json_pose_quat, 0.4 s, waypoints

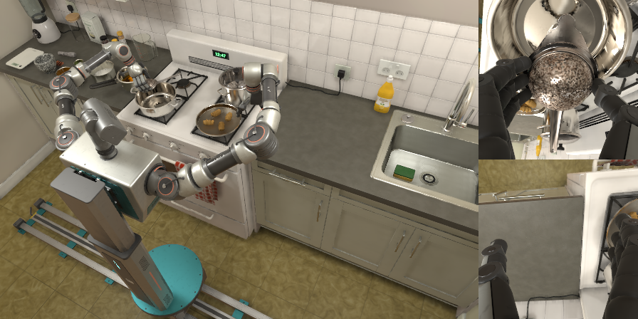R 567 -357 1190, 0 0 -100, 0 100 0, 126, tips 0 -75 145, 23 74 147, 0 74 147, -23 74 147. L 656 344 1096, 15 -30 -94, 89 46 0, 76, tips 0 49 145, 23 -40 147, 0 -44 147, -23 -42 147. Base. Camera -489 -927 2301, 55 35 -76, 46 -88 -8
{"right": {"position": [0.567, -0.357, 1.190], "rotation": [0.000, 0.000, 1.000, 0.000], "gripper": 0.126, "thumb": [0.000, -0.075, 0.145], "index": [0.023, 0.074, 0.147], "middle": [0.000, 0.074, 0.147], "ring": [-0.023, 0.074, 0.147]}, "left": {"position": [0.656, 0.344, 1.096], "rotation": [0.144, 0.511, 0.843, -0.089], "gripper": 0.076, "thumb": [0.000, 0.049, 0.145], "index": [0.023, -0.040, 0.147], "middle": [0.000, -0.044, 0.147], "ring": [-0.023, -0.042, 0.147]}, "base": [0.000, 0.000, 0.000]}

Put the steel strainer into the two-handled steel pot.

{"right": {"position": [0.567, -0.358, 1.190]}, "left": {"position": [0.655, 0.341, 1.018], "rotation": [0.165, 0.508, 0.839, -0.101], "gripper": 0.061, "thumb": [0.000, 0.029, 0.144], "index": [0.023, -0.029, 0.145], "middle": [0.000, -0.032, 0.145], "ring": [-0.023, -0.030, 0.146]}}
